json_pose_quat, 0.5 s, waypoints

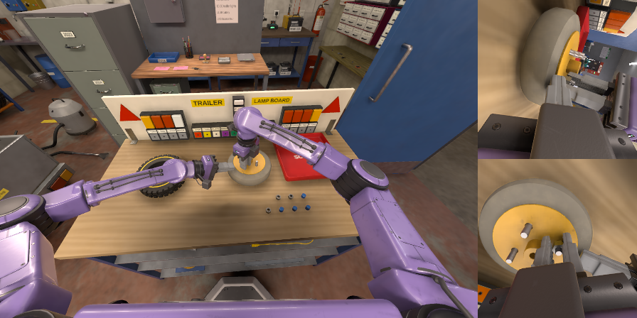R 540 -33 78, 0 0 -100, -76 65 0, 18. L 538 27 67, 37 -85 -36, 14 -33 93, 0. Base. Head -1 48. Camera 127 -1 568, 67 -1 -74, -1 -100 0
{"right": {"position": [0.540, -0.033, 0.078], "rotation": [0.001, -0.419, 0.908, 0.000], "gripper": 0.018}, "left": {"position": [0.538, 0.027, 0.067], "rotation": [0.552, 0.809, 0.167, 0.117], "gripper": 0.000}, "base": [0.000, 0.000, 0.000], "head": [-0.014, 0.839]}

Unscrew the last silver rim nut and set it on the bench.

{"right": {"position": [0.539, -0.031, 0.077], "rotation": [0.001, -0.222, 0.975, 0.000], "gripper": 0.033}, "left": {"position": [0.538, 0.027, 0.060], "rotation": [0.543, 0.816, 0.167, 0.109]}}
